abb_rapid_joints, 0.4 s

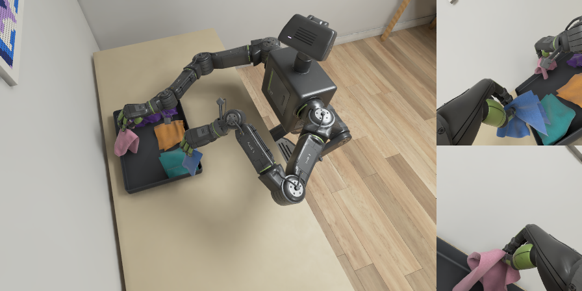R joints 77 19 -73 68 6 -47 70, 766 -83 916, 67 3 -74, 74 2 68, 1, tips 16 35 126, 22 50 125, 4 52 126, -12 47 122, -27 49 110. L joints 88 45 -65 117 48 -84 61, 537 139 980, 34 -4 -94, -93 10 -35, 1, tips 16 -40 122, 22 -55 125, 4 -56 125, -13 -50 122, -27 -53 110. Torso joints 262. Base. Camera 610 660 1835, -18 -49 -85, -94 33 0
T_ROB_R: MoveAbsJ [77.4,18.9,-72.6,67.9,5.5,-47.2,70.2], vmax, fine, tool0;
T_ROB_R: g_MoveTo 0.6;
T_ROB_R: Set_thumb [15.9,35.2,126.0];
T_ROB_R: Set_index [22.3,49.6,125.4];
T_ROB_R: Set_middle [4.1,51.9,126.3];
T_ROB_R: Set_ring [-12.5,47.3,121.7];
T_ROB_R: Set_little [-27.5,49.3,109.6];
T_ROB_L: MoveAbsJ [87.9,44.5,-65.5,117.3,48.1,-84.1,60.8], vmax, fine, tool0;
T_ROB_L: g_MoveTo 1.1;
T_ROB_L: Set_thumb [16.2,-39.6,122.3];
T_ROB_L: Set_index [21.7,-55.2,125.0];
T_ROB_L: Set_middle [4.4,-56.1,125.0];
T_ROB_L: Set_ring [-12.9,-50.3,122.1];
T_ROB_L: Set_little [-27.3,-52.9,109.6];
Set_torso [261.6];
Set_base [0.0,0.0,0.0];

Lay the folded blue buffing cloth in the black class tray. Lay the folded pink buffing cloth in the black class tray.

T_ROB_R: MoveAbsJ [74.0,21.7,-71.9,75.3,0.1,-50.8,73.5], vmax, fine, tool0;
T_ROB_R: g_MoveTo 0.0;
T_ROB_R: Set_thumb [17.2,59.8,116.8];
T_ROB_R: Set_index [20.2,39.3,120.9];
T_ROB_R: Set_middle [4.9,43.9,122.5];
T_ROB_R: Set_ring [-12.3,47.3,121.2];
T_ROB_R: Set_little [-27.5,49.2,109.6];
T_ROB_L: g_MoveTo 0.0;
T_ROB_L: Set_thumb [16.9,-50.7,118.0];
T_ROB_L: Set_index [20.7,-47.0,121.9];
T_ROB_L: Set_middle [4.6,-52.5,123.1];
T_ROB_L: Set_ring [-12.9,-50.1,122.1];
T_ROB_L: Set_little [-27.2,-53.7,109.5];
Set_base [-0.1,0.1,0.0];
